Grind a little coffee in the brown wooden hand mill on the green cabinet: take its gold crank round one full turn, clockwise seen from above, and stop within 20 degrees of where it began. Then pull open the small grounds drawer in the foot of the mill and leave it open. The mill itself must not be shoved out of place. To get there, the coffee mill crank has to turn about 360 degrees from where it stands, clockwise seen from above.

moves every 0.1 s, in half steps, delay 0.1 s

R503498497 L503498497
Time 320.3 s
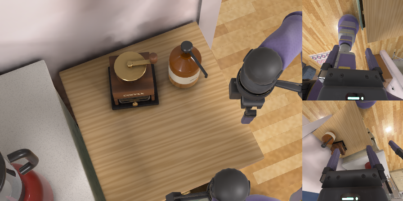C570 R542732327501600500497500400068e578711359 L528753279500600500502500600068e531713224

R497504503502498499500
R489510514508494500494
R474522533516488497500e491500498 L501500498
R455536553524480497493e485502498
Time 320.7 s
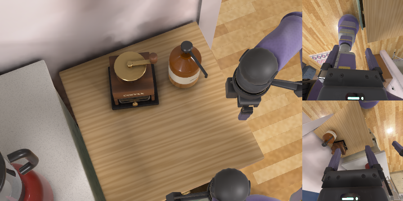C570 R539735331502600506503506400062e577712359 L528752279500600500502500600068e531713224

R443548569532474495500e473512500
R436556578538468495493
R432558581544466495500
R433558583548462494491
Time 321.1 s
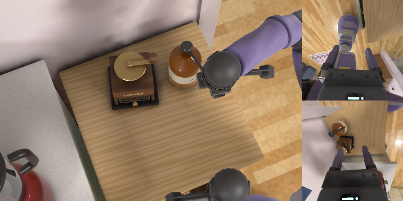C570 R523748350502593537529535411041e571715359 L528753279500600500502500600068e531713224

R433558583550458493500
R433558583554456492492
R437556577556454492500e466540500
R441552568558452491496e472554504
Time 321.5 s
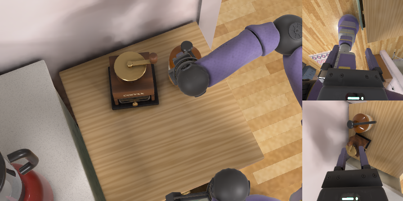C570 R510760366492575566554559440031e565721359 L528753279500600500502500600068e531713224

R451548559558452493500e481556506
R460544547557452494500e492552507
R470534534550458493500e498546507
R481524520542464494500e502540508
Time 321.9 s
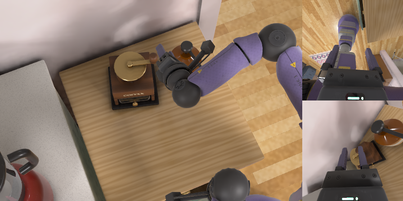C570 R499771378468542585572569493027e563732360 L528752279500600500502500600068e531713224

R488516510532472495500e501528504
R495510504520484498500e501520502 Le499502504
R500504500510492499500
R502500499
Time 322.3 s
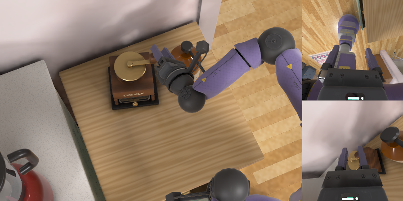C570 R498773380459531586573567510027e564736361 L528752279500600500502500600068e531713224

hold
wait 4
R505496496
hold
R505496496
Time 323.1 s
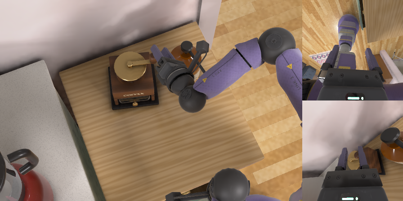C570 R498773380459531586573567510027e565736362 L528753279500600500502500600068e531713224

hold
hold
R502504499
R502512499
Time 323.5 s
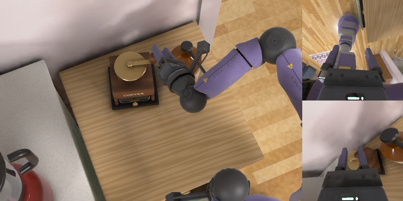C570 R498773380459531586573567510027e564736362 L528753279500600500502500600068e531713224

R501522498
R501526498
R501524498
R504520499e493516496
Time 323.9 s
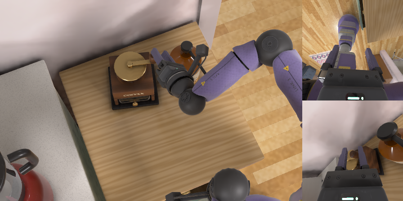C570 R498779380459531586573567510027e563738361 L528753279500600500502500600068e531713224

R504518499
R506516500
R504516493
R504516484
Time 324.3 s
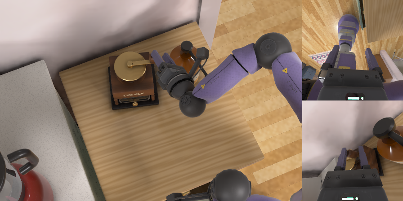C570 R498781379459529586572569511030e562740360 L529752279500600500502500600068e531713224

R502516470
R496516457498498494500
R480516447498498494507
R466516443
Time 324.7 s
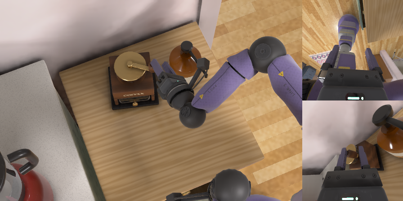C570 R497781370458527587571570512030e556741357 L529752279500600500503500600068e531714224

R450516450
R441516463
R434516482 L499500504
R432516497
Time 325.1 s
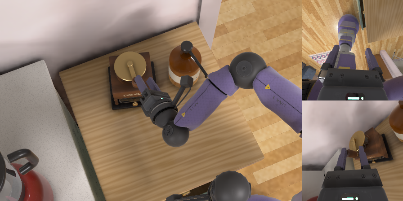C570 R484781361459528587571569512031e545743348 L528753278500600500502500600068e531714224

R436518515
R440518528e469510459
R449518545
R458518556
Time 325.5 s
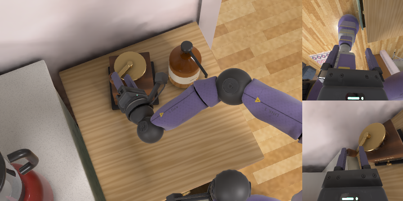C570 R470781367458528587571569512031e539744340 L529753279500600500503500600068e531713224

R475518564
R491518567
R509518571
R525518570
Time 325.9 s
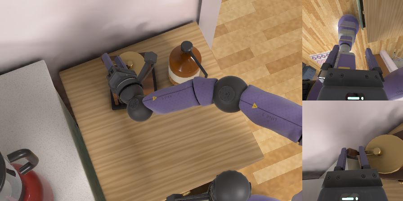C570 R467781383458528586571569512031e539747339 L529753278500600500502500600068e531714224

R544518562
R557518552
R569518536
R575518521
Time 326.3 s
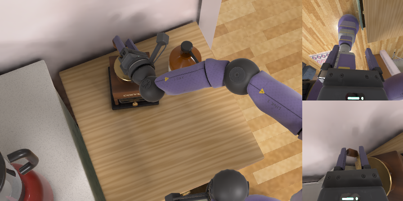C570 R477781392457527586570570513032e549744351 L528753279500600500503500600068e531713224

R575518500e552486541
R573518485e547486532
R565516466
R555516454
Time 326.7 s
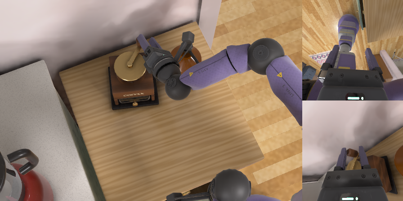C570 R493781389458527587571570512031e560741359 L529753279500600500502500600068e531713224

R538516453
R524516455
R515516466
R508516479
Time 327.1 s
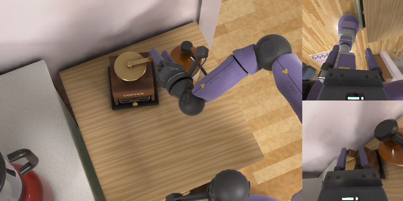C570 R498781380458527587571570512031e562741360 L528753279500600500502500600068e531713224

R505516490
hold
hold
R504502499
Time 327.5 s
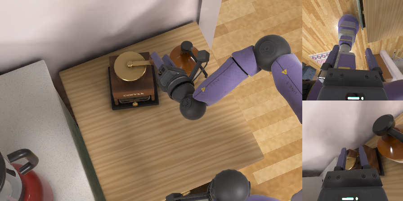C570 R498781379458528586571569512030e562741360 L529753279500600500502500600068e531713224

R502488493
R496466474494498495500
R489452449494496500500
R482476426494496502500
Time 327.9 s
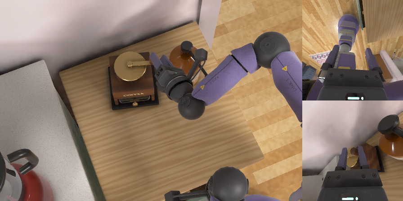C570 R496774371457533584573568510027e562739360 L528752279500600500502500600068e531713224

R475514416492494502503e445500469
R475546422492494500500e443510463
R477566436492494500505
R483580449492494500500
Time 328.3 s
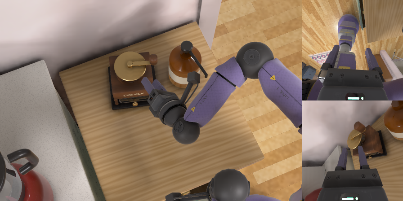C570 R490786356453537580572569510032e550742353 L528753279500600500502500600068e531713224

R486586460492494502500
R486590473492494502500
R487590483492494500500
R490580495492494500500
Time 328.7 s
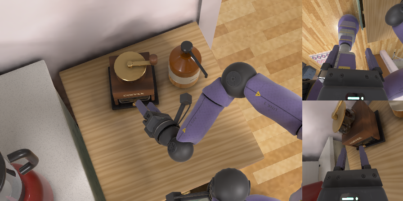C570 R486804351450541577571570509032e544752345 L528753279500600500502500600068e531713224

R494566502494494500503
R497544505496496499500e492522481
R499524504e494510487
R500510500498498501500e496506493
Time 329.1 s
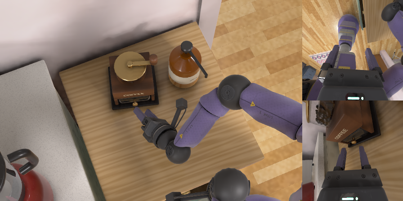C570 R485815352448543574570571508032e544757342 L528753279500600500502500600068e531713224

R502502499
R502498499
hold
hold
hold
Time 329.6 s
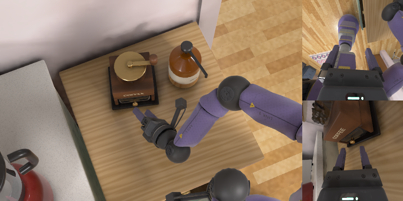C570 R485816352448544573570571508035e544757342 L528753279500600500502500600068e531713224

hold
R499500504500500500497
R493504512500500500491
R489508518
R485510521500500500490
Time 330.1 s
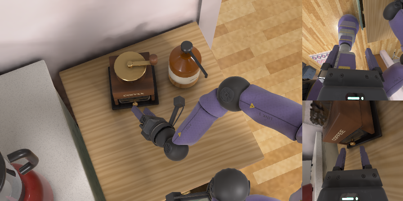C570 R483817355448544573570571508035e543758341 L528753279500600500502500600068e531713224

R487510520
R490508516
R495504510
R499500504
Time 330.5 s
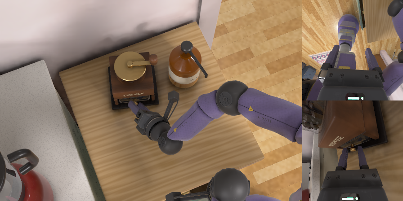C570 R480820359448544573570571508025e543760340 L528753279500600500502500600068e531713224

hold
hold
R502498499501500502475
hold
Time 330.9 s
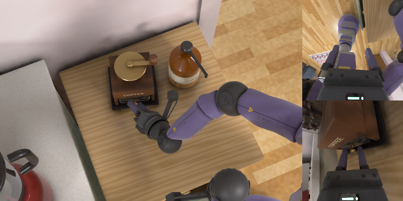C570 R480820359447544573570571508015e543760339 L528753279500600500502500600068e531713224

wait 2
R503498497
R505506496
R507516494
R507518488499500498500
